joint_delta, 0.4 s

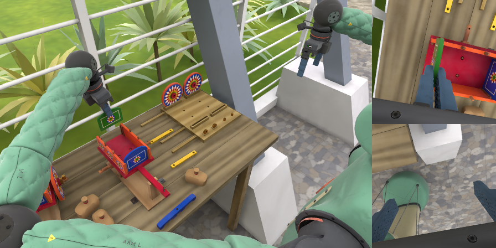R joints 128 86 -96 134 -66 110 -128, 450 -439 302, 0 0 -100, 0 -100 0, 110. L joints 105 47 -95 94 -71 86 -43, 828 235 228, 0 -21 -98, -100 -1 0, 4. Torso joints 554. Base. Camera 103 526 833, 54 -50 -67, -68 -73 0

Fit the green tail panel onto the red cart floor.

R500501500500500500499500 L495508499499495501491496 B500500500
